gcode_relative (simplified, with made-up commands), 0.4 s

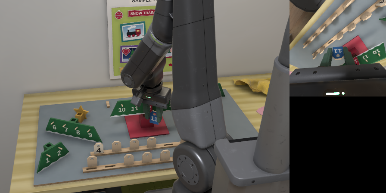R 402 47 157, 18 -12 -98, 58 81 0, 30. Base. Camera -545 274 838, 83 -17 -53, -19 -98 1

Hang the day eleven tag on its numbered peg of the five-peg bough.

G91 G1 X26.7 Y27.0 Z-9.1 A-0.2 B-0.1 C29.8 S19.7
